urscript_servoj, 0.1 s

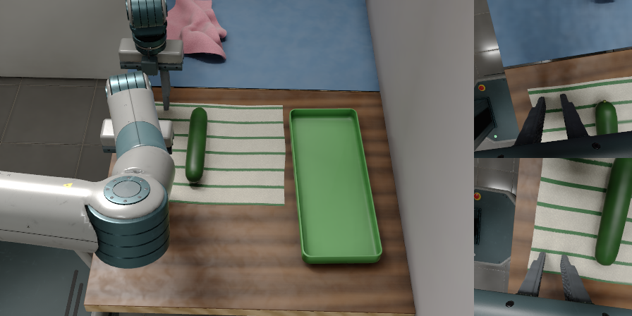R joints 93 12 -106 118 -96 73 16, 445 34 804, 1 4 -100, 100 1 1, 30. L joints 88 56 -102 133 80 -79 168, 441 252 805, 0 -2 -100, 100 1 0, 29. Torso joints 625. Base. Camera 653 -767 1865, -2 63 -77, 100 4 1
servoj([1.6297, 0.2073, -1.8559, 2.0527, -1.6704, 1.2687, 0.2760]) # right
rq_move(195) # right
servoj([1.5432, 0.9710, -1.7866, 2.3170, 1.4004, -1.3846, 2.9377]) # left
rq_move(196) # left
set_torso([0.625])
set_base([0.000, 0.000, 0.0000])

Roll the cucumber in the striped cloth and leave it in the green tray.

servoj([1.6143, 0.2062, -1.8749, 2.0522, -1.6881, 1.2573, 0.2808]) # right
servoj([1.5164, 0.9597, -1.7950, 2.3172, 1.3606, -1.3640, 2.9555]) # left
set_torso([0.627])
set_base([0.000, 0.000, -0.0005])
